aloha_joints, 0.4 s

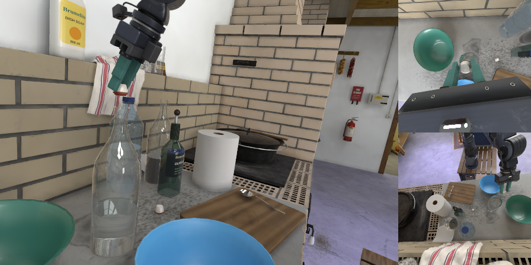R joints 14 18 48 98 -20 47 16, 803 234 397, 36 18 -92, 43 -90 -1, 28. Camera 340 534 412, 60 -78 -18, -77 -62 12
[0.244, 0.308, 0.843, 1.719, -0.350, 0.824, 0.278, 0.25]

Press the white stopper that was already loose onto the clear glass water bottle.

[0.261, 0.323, 0.853, 1.761, -0.374, 0.776, 0.285, 0.00]
